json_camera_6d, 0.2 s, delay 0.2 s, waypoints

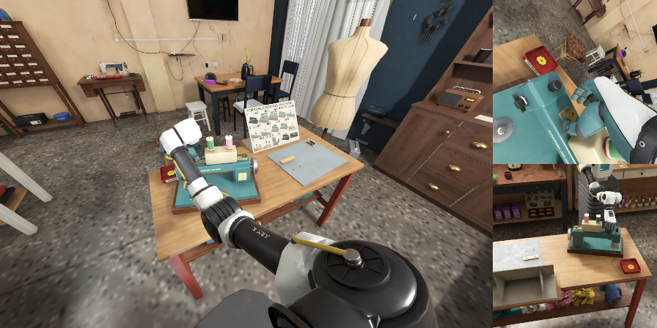R -232 -29 754, 17 67 73, -57 -54 62, 47, tips 15 16 124, 21 77 126, 4 78 125, -13 78 121, -27 80 109. Base. Head -39 38. Camera 682, 2 -77 -64
{"arm": {"position": [-0.232, -0.029, 0.754], "rotation": [-0.803, 0.519, -0.293, -0.572, -0.535, 0.621], "gripper": 0.047, "thumb": [0.015, 0.016, 0.124], "index": [0.021, 0.077, 0.126], "middle": [0.004, 0.078, 0.125], "ring": [-0.013, 0.078, 0.121], "little": [-0.027, 0.080, 0.109]}, "base": [0.000, 0.000, 0.000], "head": [-0.686, 0.670]}

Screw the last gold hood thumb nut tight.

{"arm": {"position": [-0.243, -0.029, 0.754], "rotation": [-0.804, 0.516, -0.297, -0.573, -0.535, 0.621], "gripper": 0.047, "thumb": [0.015, 0.016, 0.124], "index": [0.021, 0.077, 0.126], "middle": [0.004, 0.078, 0.125], "ring": [-0.013, 0.078, 0.121], "little": [-0.027, 0.079, 0.110]}, "base": [0.000, 0.000, -0.001], "head": [-0.686, 0.670]}
